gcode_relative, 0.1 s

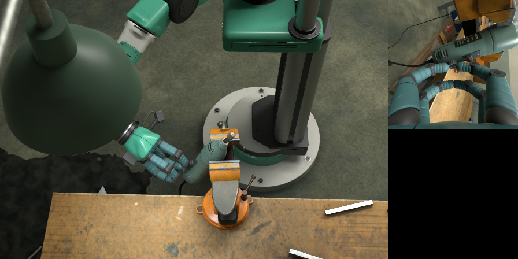R 248 618 37, -77 42 -48, -38 31 87, 12, tips 19 -15 130, 18 13 131, -18 6 130, -18 -6 130. Camera 154 1187 1180, 5 -52 -85, -100 -4 -3

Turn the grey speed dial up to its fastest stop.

G91 G1 X-0.8 Y0.5 Z1.4 A5.6 B0.3 C2.7 S0.0
M100 (thumb) 0.0 1.1 -0.1
M100 (middle) 0.0 -1.0 0.0
M100 (ring) 0.0 1.0 0.0
